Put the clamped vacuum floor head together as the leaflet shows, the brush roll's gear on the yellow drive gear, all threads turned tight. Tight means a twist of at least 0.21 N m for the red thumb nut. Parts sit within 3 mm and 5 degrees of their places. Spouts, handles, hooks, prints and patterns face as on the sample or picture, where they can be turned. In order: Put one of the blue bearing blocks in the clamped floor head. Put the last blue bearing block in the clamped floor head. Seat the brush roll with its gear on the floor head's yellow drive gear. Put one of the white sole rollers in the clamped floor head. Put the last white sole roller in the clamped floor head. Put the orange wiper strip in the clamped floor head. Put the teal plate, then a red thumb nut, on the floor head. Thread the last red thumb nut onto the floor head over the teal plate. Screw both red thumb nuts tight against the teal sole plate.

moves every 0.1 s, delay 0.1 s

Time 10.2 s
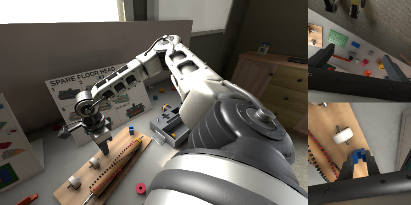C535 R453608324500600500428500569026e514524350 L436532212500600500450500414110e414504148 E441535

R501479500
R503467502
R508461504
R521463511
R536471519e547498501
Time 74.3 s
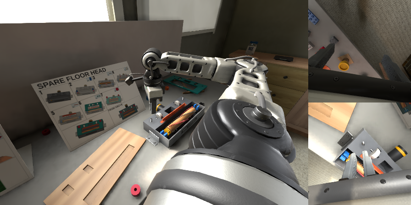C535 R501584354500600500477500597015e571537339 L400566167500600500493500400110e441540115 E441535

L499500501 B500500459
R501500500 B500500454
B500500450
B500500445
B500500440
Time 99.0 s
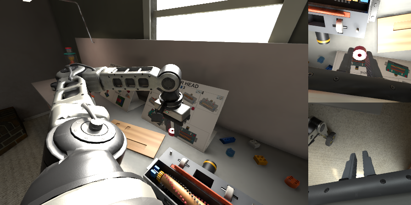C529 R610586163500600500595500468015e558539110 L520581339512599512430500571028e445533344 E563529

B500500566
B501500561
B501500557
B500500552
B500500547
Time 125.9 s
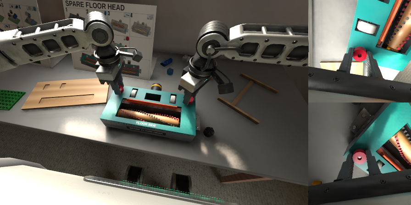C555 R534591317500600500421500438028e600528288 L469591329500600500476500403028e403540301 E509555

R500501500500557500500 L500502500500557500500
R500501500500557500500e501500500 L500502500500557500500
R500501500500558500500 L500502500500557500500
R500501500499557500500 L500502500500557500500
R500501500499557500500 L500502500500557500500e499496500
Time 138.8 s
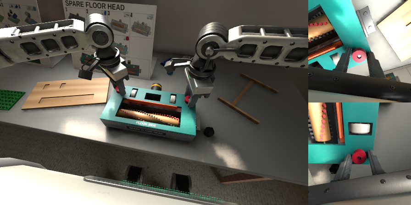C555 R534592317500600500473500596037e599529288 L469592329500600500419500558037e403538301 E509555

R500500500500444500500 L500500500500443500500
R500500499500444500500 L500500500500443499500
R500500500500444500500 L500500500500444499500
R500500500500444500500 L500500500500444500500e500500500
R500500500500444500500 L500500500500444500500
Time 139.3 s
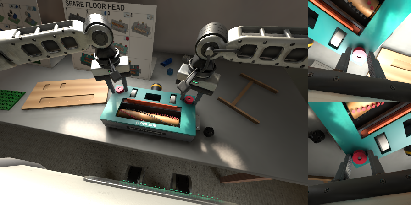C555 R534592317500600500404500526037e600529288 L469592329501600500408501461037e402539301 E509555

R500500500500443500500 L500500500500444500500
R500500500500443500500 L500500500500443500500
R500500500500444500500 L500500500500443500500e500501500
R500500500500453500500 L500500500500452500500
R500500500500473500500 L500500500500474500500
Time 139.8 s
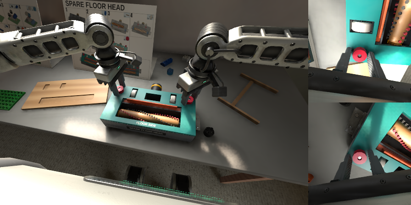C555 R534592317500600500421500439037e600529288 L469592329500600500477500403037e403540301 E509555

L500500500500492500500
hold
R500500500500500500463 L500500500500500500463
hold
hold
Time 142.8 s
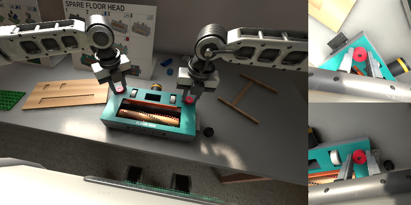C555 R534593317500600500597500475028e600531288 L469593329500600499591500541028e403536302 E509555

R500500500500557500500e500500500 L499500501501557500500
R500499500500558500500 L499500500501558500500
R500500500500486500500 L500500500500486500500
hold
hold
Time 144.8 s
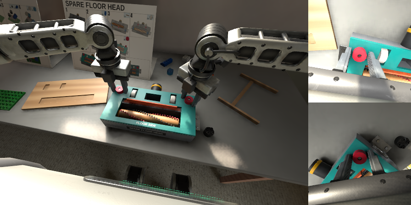C555 R534593317500600500565500424038e600532288 L469593329500600500598500481038e403535302 E509555

R501480500 L498480500
R508469497 L492469500
R516465492500500500540 L483465499500500500540
R531472485500500500540 L466471498500500500540
R543482480500500500524 L452482498499500500527e468490469
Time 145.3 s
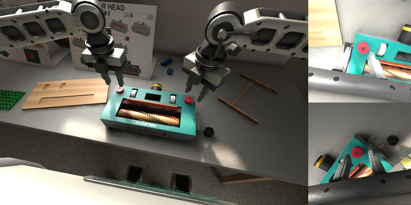C555 R537581316500600500565500424055e603526286 L466581329500600500598500481052e400531300 E509555

R548492478 L447491497
R546497478 L449497497
R539501481 L457501497
R531500485 L466500499
R521500490 L477500499
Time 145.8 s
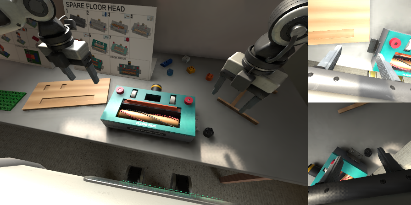C555 R560577305500600501565501424079e621526266 L441577328501600500598499481079e385529282 E509555

R512500494 L486500500
R505500498 L494500500
L498500500
hold
hold
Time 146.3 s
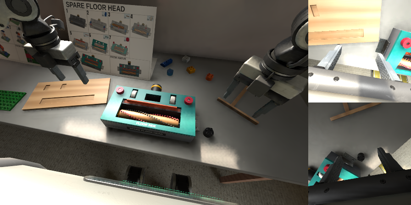C555 R566577302500600500565500424079e625526259 L434577327500600499598499481079e382529277 E509555

hold
hold
hold
hold
hold
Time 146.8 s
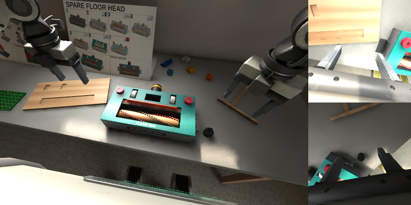C555 R566577302500600500565500424079e625526260 L434577327500600499598500481079e382529277 E509555

hold
hold
hold
hold
hold
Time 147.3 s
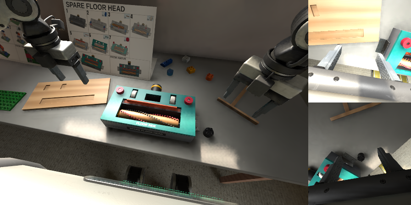C555 R566577302500600500565500424079e625526260 L434577327500600499598500481079e382529277 E509555

done
